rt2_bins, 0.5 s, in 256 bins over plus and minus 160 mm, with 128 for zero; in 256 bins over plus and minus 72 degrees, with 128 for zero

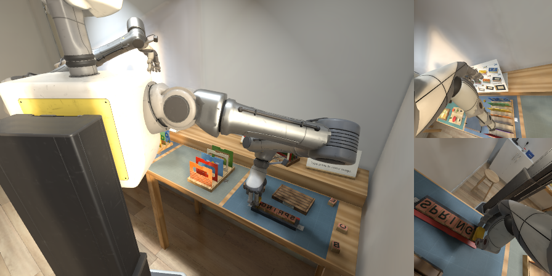R 256 -485 57, 16 -9 -98, -84 52 -18, 27, tips 15 28 134, 26 71 135, 7 71 135, -11 47 60. L 689 56 523, 0 0 -100, -100 0 0, 104, tips 9 10 133, 25 -112 135, 6 -113 135, -11 -113 131. Base. Camera -435 -365 701, 88 11 -45, 11 -99 -3

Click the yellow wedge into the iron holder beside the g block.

0 125 126 117 129 128 129 226 128 128 128 128 128 128 128 128 128 128 128 128 128 128 128 128 128 128 0 128 128 128 128 128 128 128 128 128 128 128 128 128 128 128
